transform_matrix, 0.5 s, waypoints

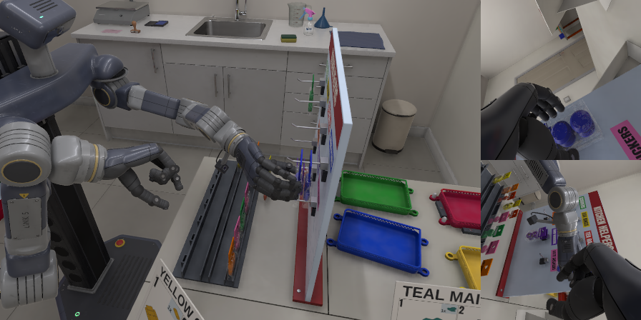R 497 -320 383, 60 0 -80, 30 93 23, 16, tips 15 25 125, 15 68 126, 7 44 74, -10 41 66, -21 39 60. L 720 -193 337, 98 -1 -17, 1 100 1, 57, tips 15 -11 124, 21 -83 125, 3 -82 125, -12 -83 122, -28 -90 109. Base. Camera 705 -726 788, -15 78 -60, 98 18 0
right matrix: -0.738 0.300 0.604 0.497 0.376 0.927 -0.001 -0.320 -0.560 0.226 -0.797 0.383; gripper: 0.016; thumb: 0.015 0.025 0.125; index: 0.015 0.068 0.126; middle: 0.007 0.044 0.074; ring: -0.010 0.041 0.066; little: -0.021 0.039 0.060
left matrix: -0.175 0.009 0.985 0.720 0.014 1.000 -0.007 -0.193 -0.984 0.012 -0.175 0.337; gripper: 0.057; thumb: 0.015 -0.011 0.124; index: 0.021 -0.083 0.125; middle: 0.003 -0.082 0.125; ring: -0.012 -0.083 0.122; little: -0.028 -0.090 0.109
base: 0.000 0.000 0.000

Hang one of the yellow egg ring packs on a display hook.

right matrix: -0.738 0.300 0.604 0.497 0.376 0.927 -0.001 -0.319 -0.560 0.226 -0.797 0.383; gripper: 0.017; thumb: 0.015 0.024 0.125; little: -0.021 0.039 0.059
left matrix: -0.175 0.009 0.985 0.668 0.014 1.000 -0.007 -0.193 -0.985 0.012 -0.175 0.338; gripper: 0.063; thumb: 0.015 -0.008 0.124; index: 0.021 -0.086 0.126; middle: 0.004 -0.085 0.125; ring: -0.013 -0.087 0.122; little: -0.028 -0.089 0.109
